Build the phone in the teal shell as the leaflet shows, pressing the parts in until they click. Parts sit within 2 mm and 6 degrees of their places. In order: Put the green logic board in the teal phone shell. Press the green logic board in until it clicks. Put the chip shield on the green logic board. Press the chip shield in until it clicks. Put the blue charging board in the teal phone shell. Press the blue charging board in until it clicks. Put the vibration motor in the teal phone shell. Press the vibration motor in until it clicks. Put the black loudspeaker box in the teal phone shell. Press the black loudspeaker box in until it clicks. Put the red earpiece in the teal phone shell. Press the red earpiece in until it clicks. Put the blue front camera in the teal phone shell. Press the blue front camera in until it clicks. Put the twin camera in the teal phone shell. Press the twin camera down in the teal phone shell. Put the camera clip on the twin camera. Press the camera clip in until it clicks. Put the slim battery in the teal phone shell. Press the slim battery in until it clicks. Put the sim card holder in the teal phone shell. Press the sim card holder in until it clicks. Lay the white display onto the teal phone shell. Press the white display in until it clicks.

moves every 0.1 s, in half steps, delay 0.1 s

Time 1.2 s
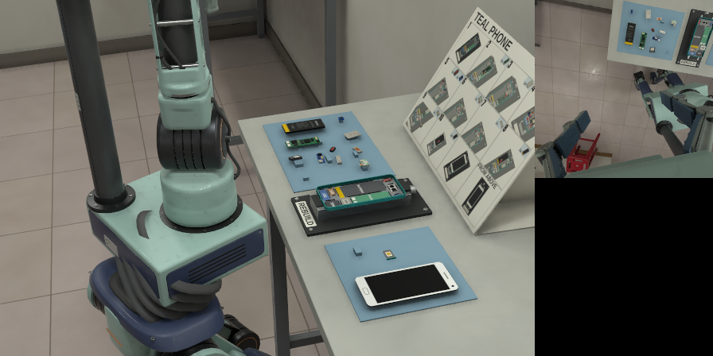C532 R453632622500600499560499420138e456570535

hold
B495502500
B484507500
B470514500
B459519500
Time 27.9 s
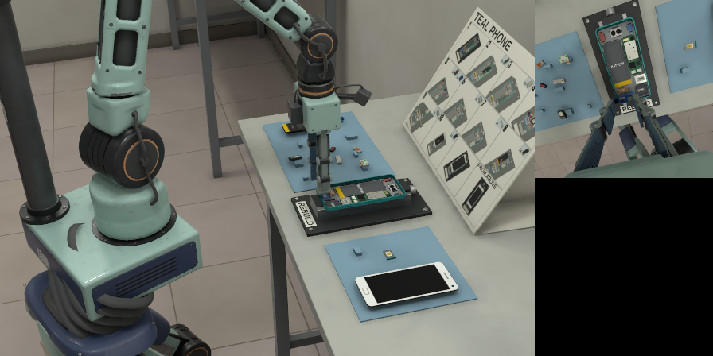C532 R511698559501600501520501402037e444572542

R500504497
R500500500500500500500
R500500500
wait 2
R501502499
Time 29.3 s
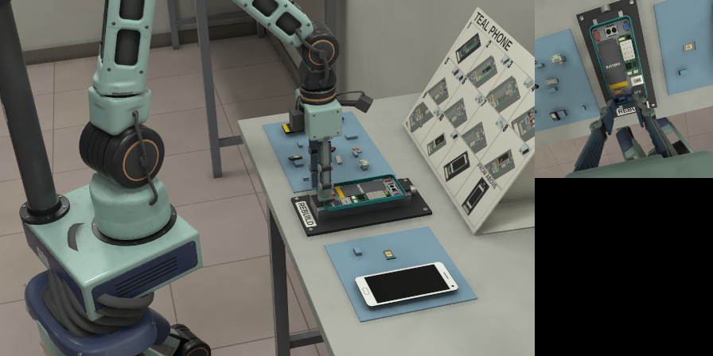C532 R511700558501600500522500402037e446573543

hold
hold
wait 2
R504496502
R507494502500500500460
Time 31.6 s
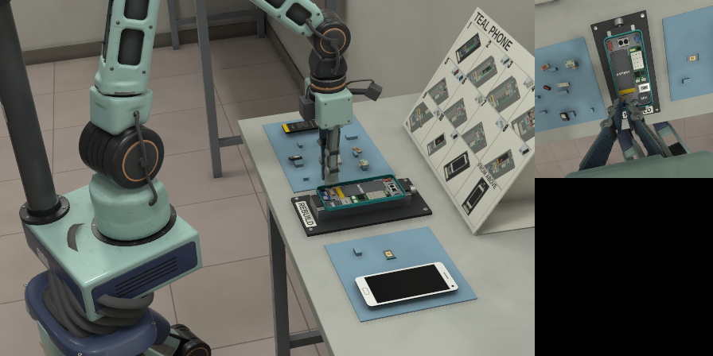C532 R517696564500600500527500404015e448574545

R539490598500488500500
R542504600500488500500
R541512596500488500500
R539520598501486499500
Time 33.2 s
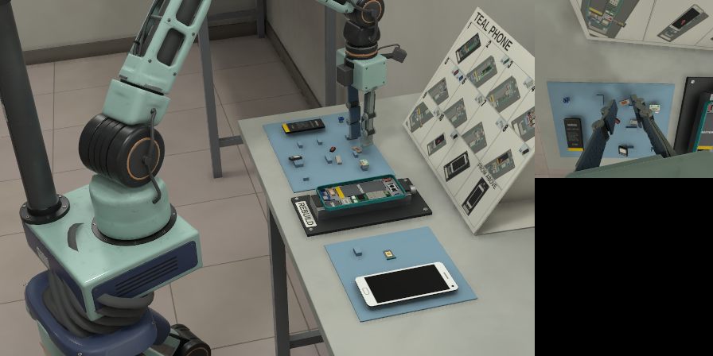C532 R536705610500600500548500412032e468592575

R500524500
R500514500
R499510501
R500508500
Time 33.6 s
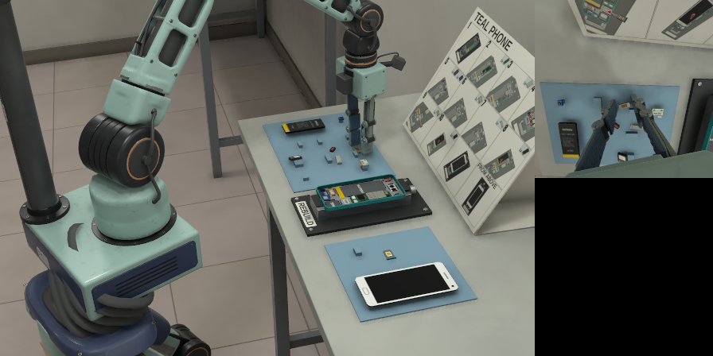C532 R536709610501600500549500413032e469593576

R500504500
hold
hold
R500502500500500500488
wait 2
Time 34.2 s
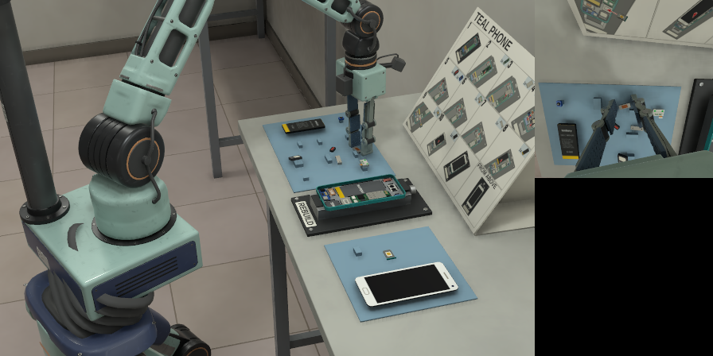C532 R536710610501600500549500413030e469593576

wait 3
R500500500500500500496
hold
hold
R497480494500502500500
R495458483500506500500
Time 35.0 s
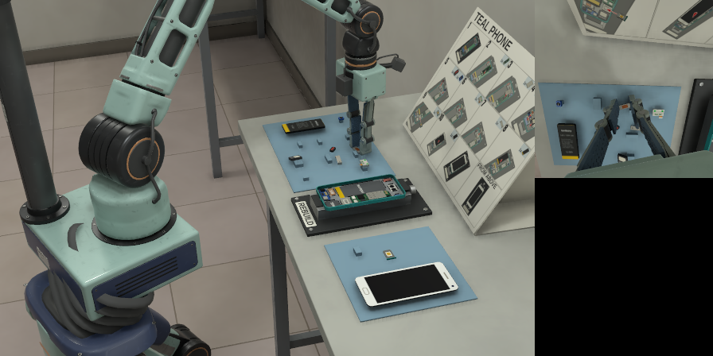C532 R536709610500600500548500413023e469593576

R485446451500512500500
R473448418499514501500
R465458398501516501500
R463476393500516503500
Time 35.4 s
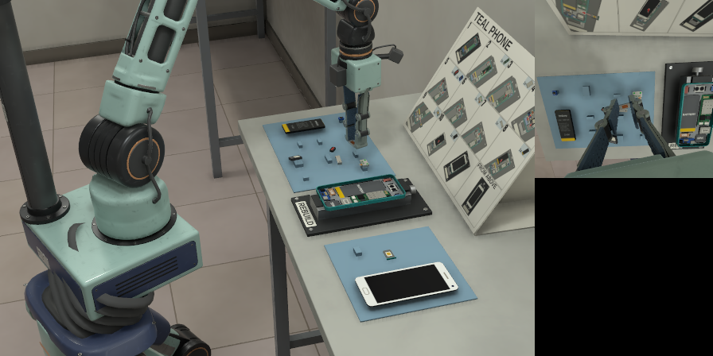C532 R530697594501600501539501408023e460583564

R463490390499516501500
R464496391497516500500
R465504393499516501500
R471510407499514501500
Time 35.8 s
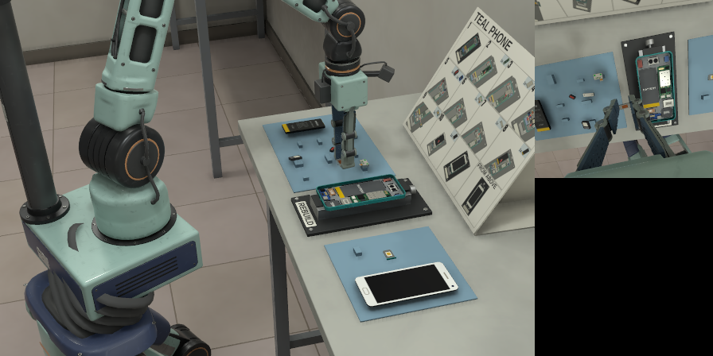C532 R523696574501600501529501404023e454577554

R480514434499512501500
R487512463499508501500
R495508483
hold
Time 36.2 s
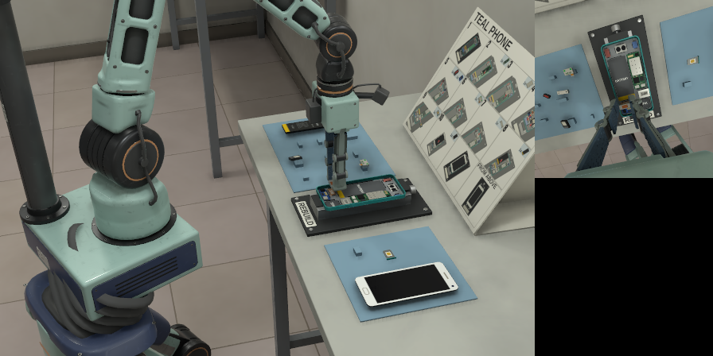C532 R519699561500600501521501402023e450574547

R500500500
hold
hold
R500504500
R497506500
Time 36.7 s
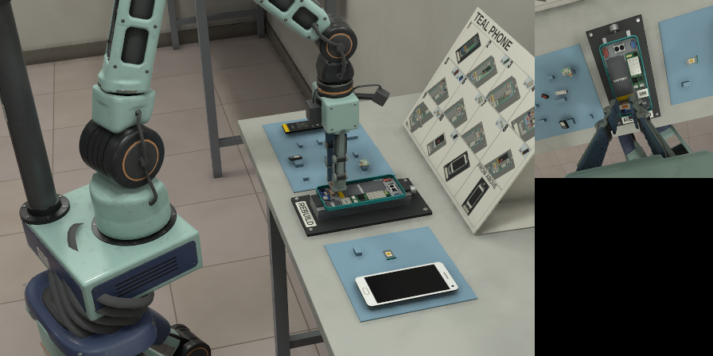C532 R519699561500600500522500402023e451575547

R497506500
R500504500
hold
R500502500
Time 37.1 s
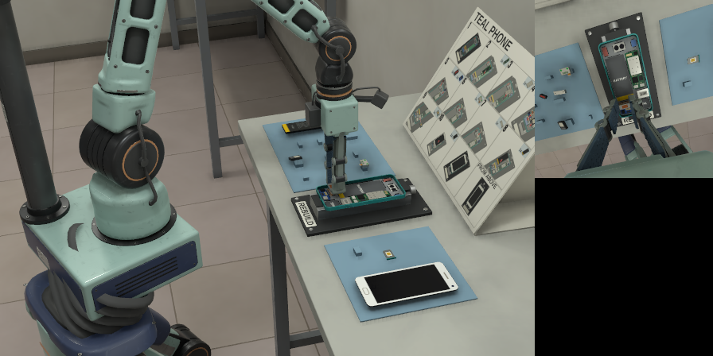C532 R518700561500600500521500402023e451575548

hold
R500502500499500499510
R500500500499500499506
hold
hold
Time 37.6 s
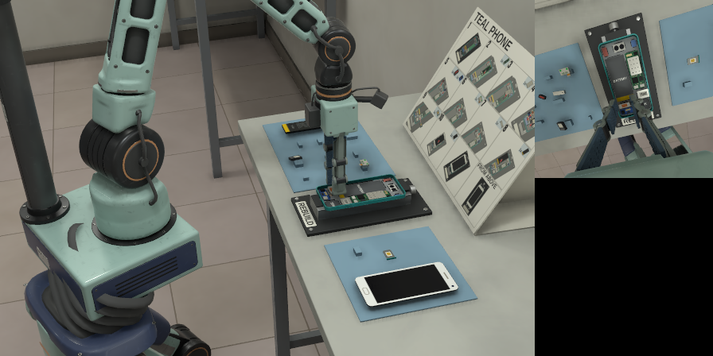C532 R518700561501600500522500402031e451575548

hold
hold
R497496500
R496494498501500501471
R492498497
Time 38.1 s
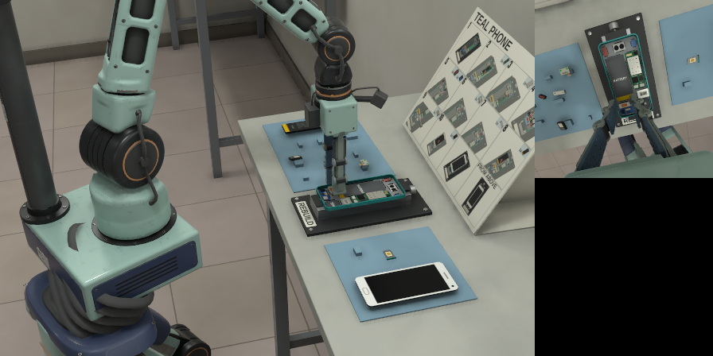C532 R518700561501600500522500402027e450574547

R492504497
R494506500
R499506501
R500508500
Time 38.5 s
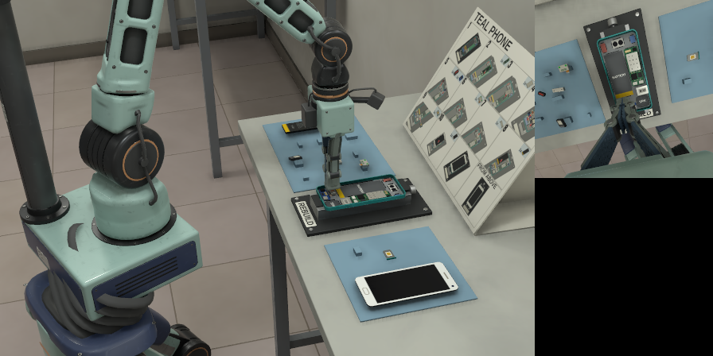C532 R517700560500600501521500402000e450574547

R500510500
R500512500
R500512500
R500516500
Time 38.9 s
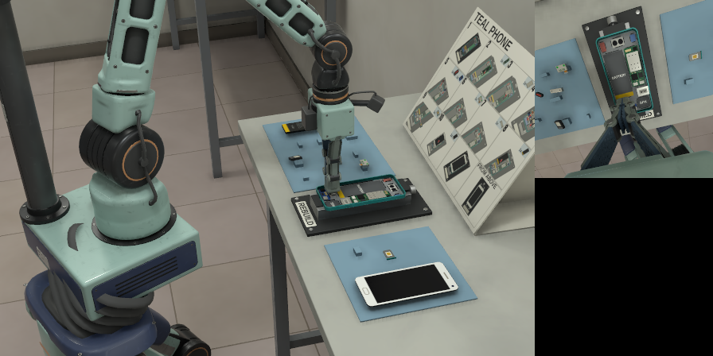C532 R517702560500600501521501402000e451575548

R500520500
hold
hold
R499504501
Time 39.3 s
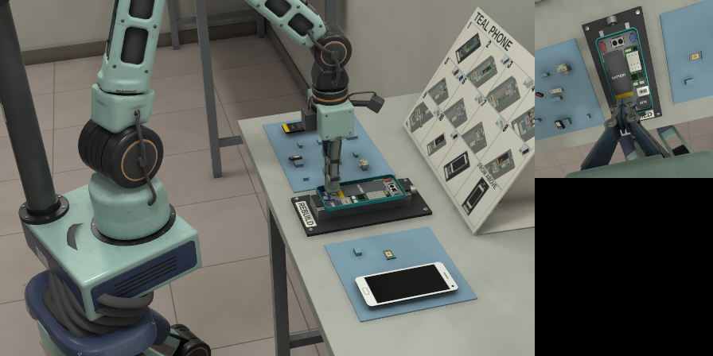C532 R517702560500600501521501402000e451575548

R498484504499502501526
R491458520497514500500
R485442539493528498500
R478456559489546497500
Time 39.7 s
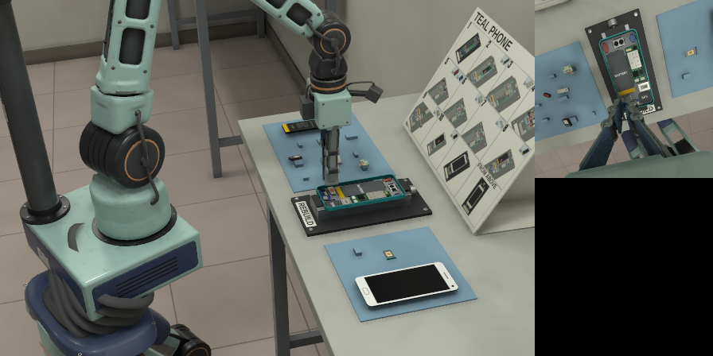C532 R515694565501600498511498401020e446573546

R475478573486560494500
R473494580486566491500
R470506580485568490500e495512559
R472516578486568488500e495518573
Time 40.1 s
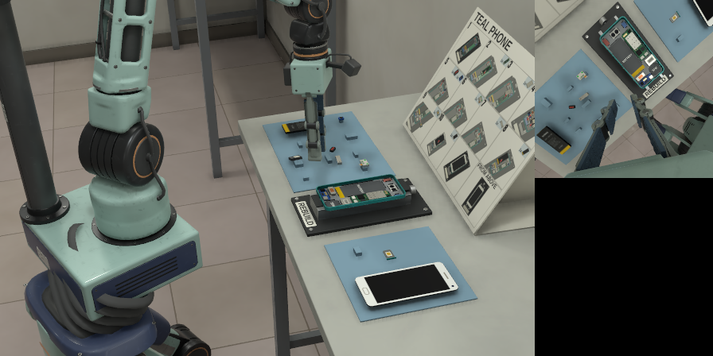C532 R509692581503599485463487408032e444574554

R472520581488568484500
R472526575488568481500
R472532573489566480500
R475538567489566480500
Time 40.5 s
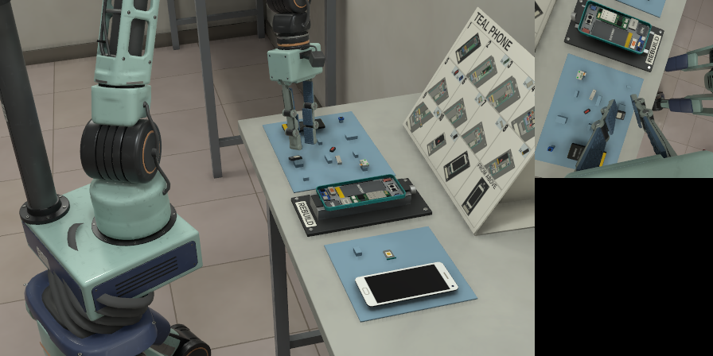C532 R503697598506596472421487440032e442581572

R481540553491560478500
R488536534494546481500
R494526514496530487500
R498514504497514494500
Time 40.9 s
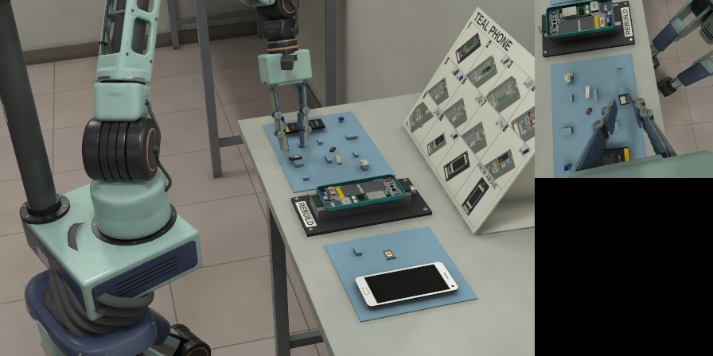C532 R500705606507593463404496472032e439589586

hold
R500500500501500499500
hold
hold
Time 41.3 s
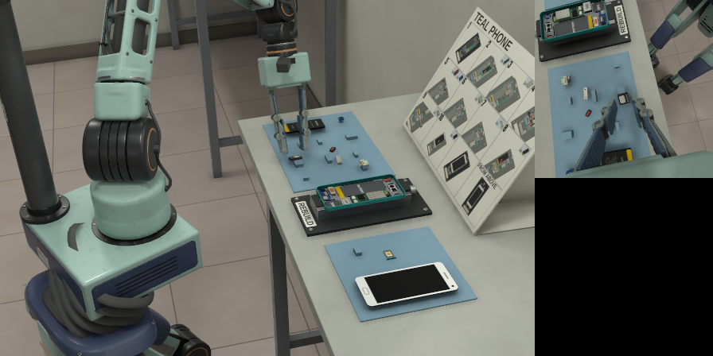C532 R500705606508593463404497474032e439590587

hold
R502506493501500499500
R503514489502502496500
R502516490
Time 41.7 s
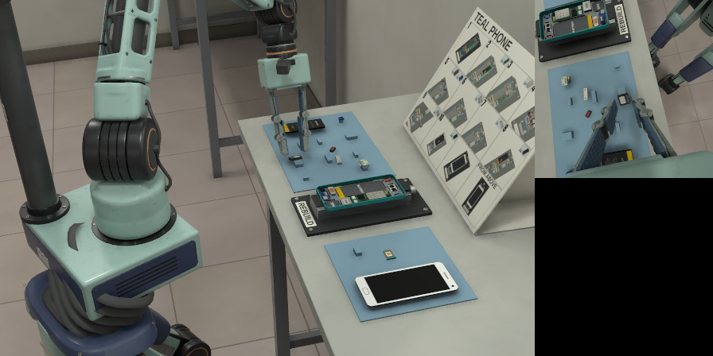C532 R501706605508593464404498474032e439590587

R500514494
R500510497
R500508497
hold
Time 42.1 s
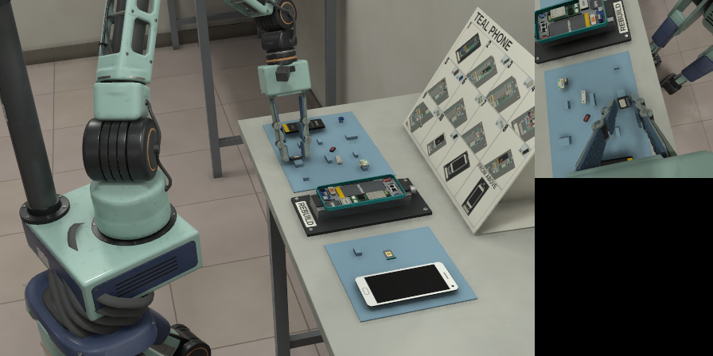C532 R501709604509593464403499474032e439590587

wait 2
R500504497500500500490
R500504497500500500490
R501504499500500500489
hold
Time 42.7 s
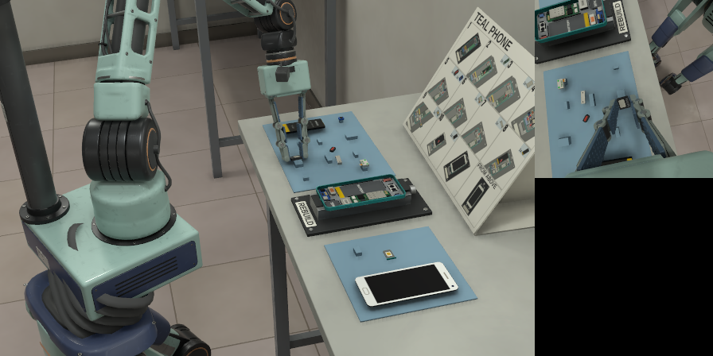C532 R501709604509593464403499474023e439590587

hold
hold
R503484494503500500500
R506464486507500502500
R513452458511502503500
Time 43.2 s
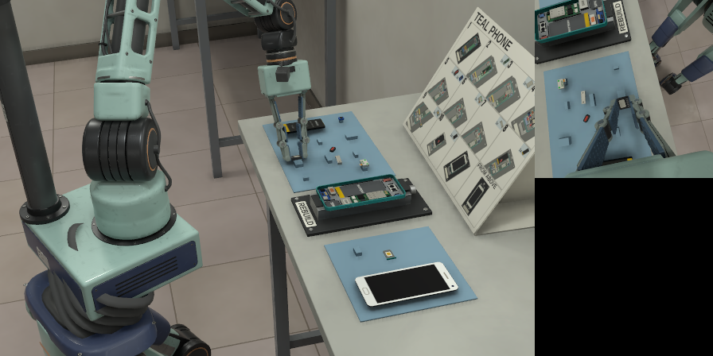C532 R501707603509593465403500474023e439587583

R521452429514502503500
R527462412517502503500
R527474406517502503500
R529484402515502505500
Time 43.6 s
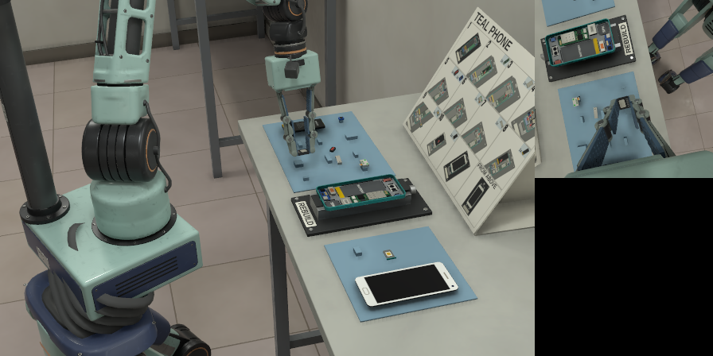C532 R505698590507597475403500475023e440579569

R529492402515502505500
R529498402515504505500
R530500403514502503500
R527506409516502502500
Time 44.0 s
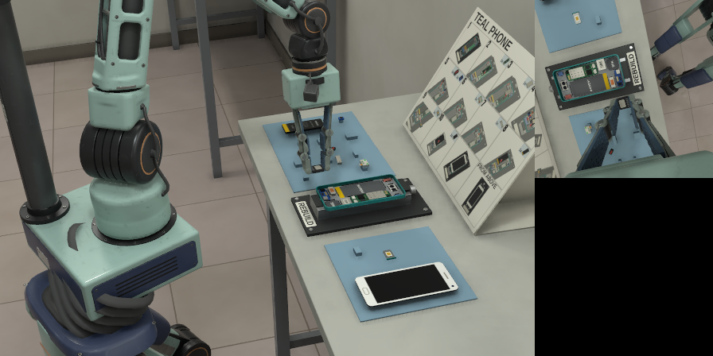C532 R512696566502599490403500478023e443574550

R523510419514502503500
R517512443511502503500
R511512468507500502500
R505508487
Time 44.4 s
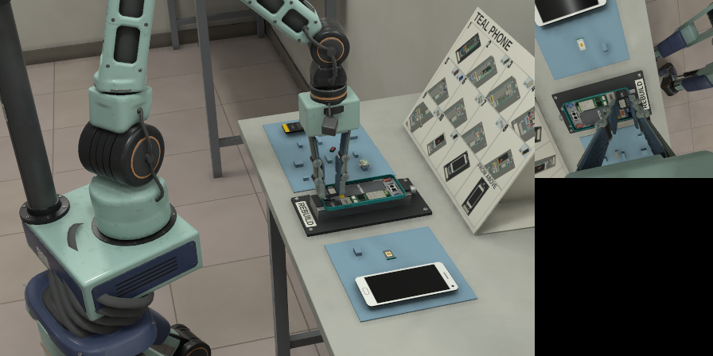C532 R516698551500600501402500479023e447574547

hold
hold
R500500500
hold
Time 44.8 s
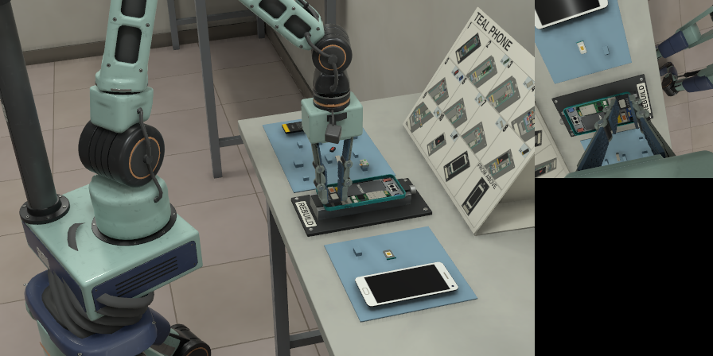C532 R516699550500600501402500478023e448574548

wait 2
R500502500
R499506501
R500506503
R501504501
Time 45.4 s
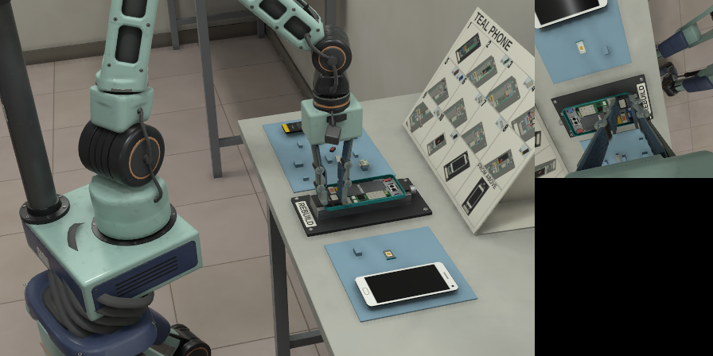C532 R516700550500600501402500478023e448574548

R500502500
R499502499
hold
R500500500500500500510
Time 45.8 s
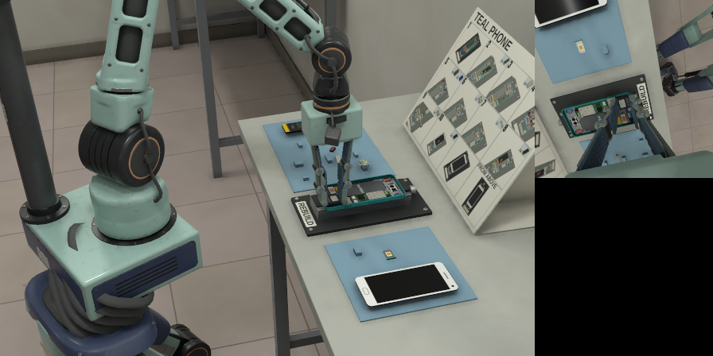C532 R516700550500600501402500478023e448574548

R500500500500500500506
hold
hold
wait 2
R500496500
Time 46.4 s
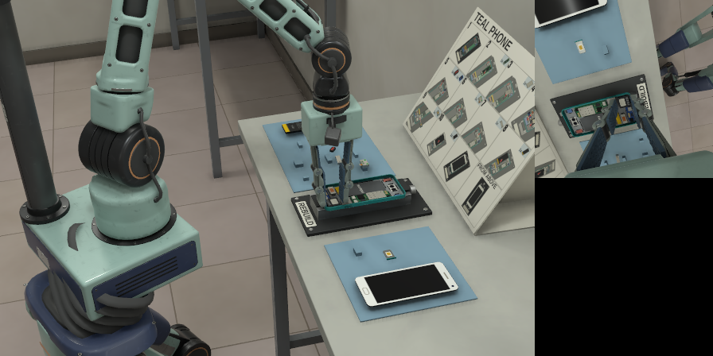C532 R516700550500600501402500478029e448574548

R500494500500500500471
R500498500
R501504501
R501506501
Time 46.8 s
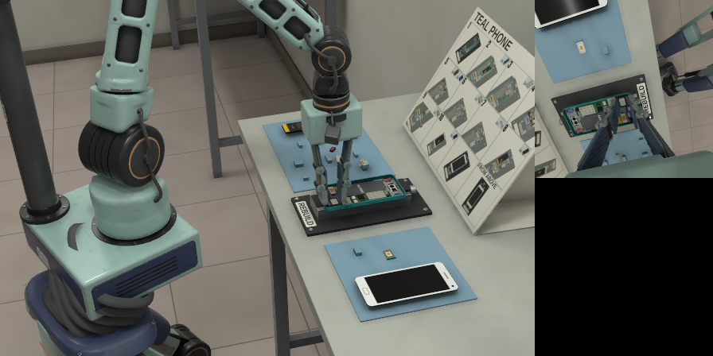C532 R516700550500600501402500478009e448574548

R500504500
R499506499
R500510500
R500512500
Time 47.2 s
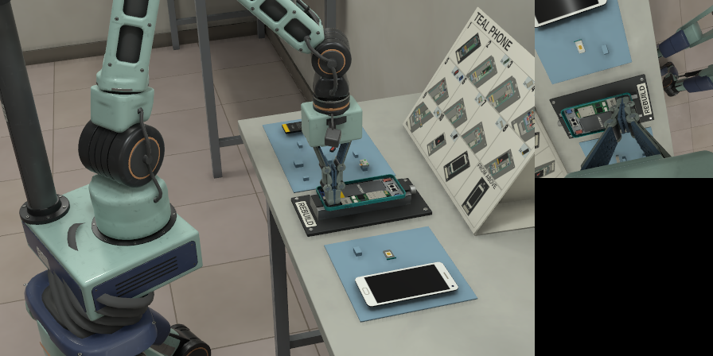C532 R516701550500600501402500479000e449574549

R500510500
R500514500
R500516500
R500518500
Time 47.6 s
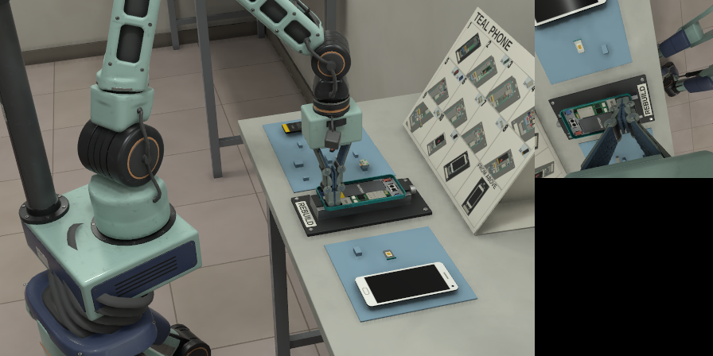C532 R516702550500600501402500478000e450574549

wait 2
R500496503499494501500
R501476513497484500515
R504460548500472500500
R507460587500464500500
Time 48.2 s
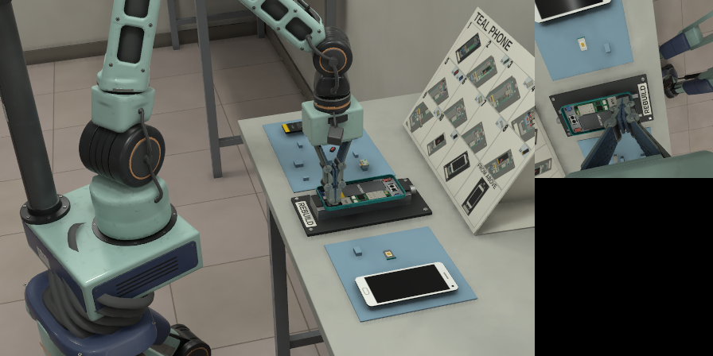C532 R516700551500600500404500473000e448574548

R509478606500462500500
R508496611500462500500
R508506611500462500500
R510512614500460500500
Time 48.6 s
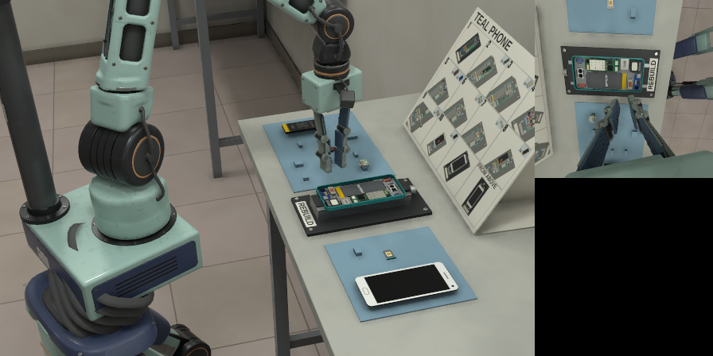C532 R518694572500600500415500447021e448575553

R510516611503460500500
R508522608503460500500
R508528599501462499500
R508532588501464499500
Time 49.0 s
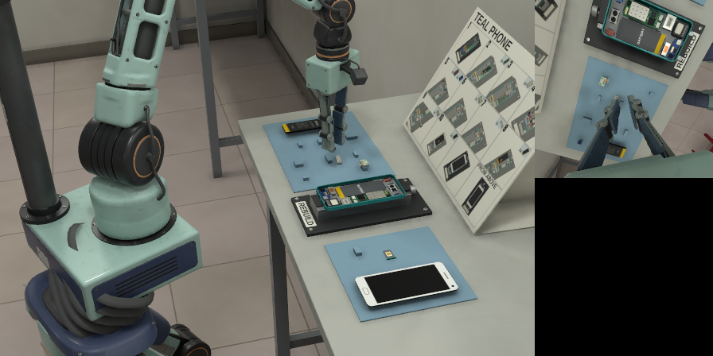C532 R521698599500600499438499422021e454583569

R505530561503472500500e516526540
R503526530503482500500e509516524
R502514511501492499500e504506507
hold
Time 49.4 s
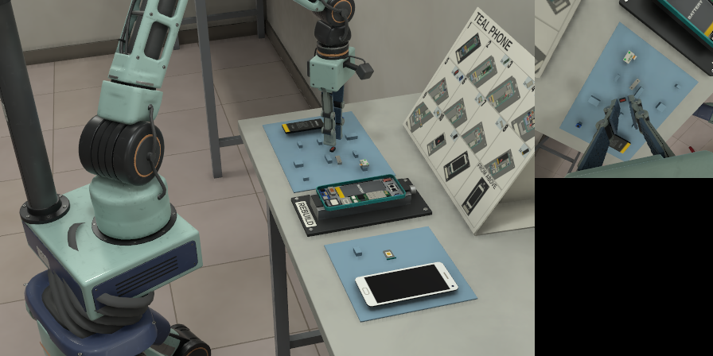C532 R522705611499600500454499411021e457587575

hold
hold
hold
R497512500
